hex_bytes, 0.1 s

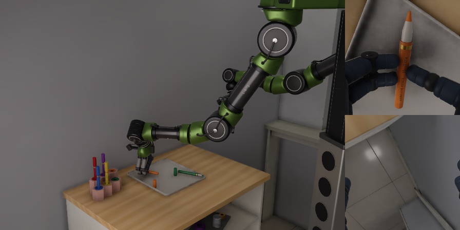R 271 630 1856, -23 95 22, -38 -30 88, 126, tips 0 -75 146, 12 73 147, -12 73 147. L -113 766 1555, 1 100 4, 35 -4 93, 7, tips 0 12 129, 12 -11 131, -12 -12 131. Base. Camera 781, 0 31 95, 100 -1 0

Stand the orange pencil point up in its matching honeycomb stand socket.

80080080080080080000080080080080080080080080080080F7F27B27DD836802FFF800800800800800800800800800800800800
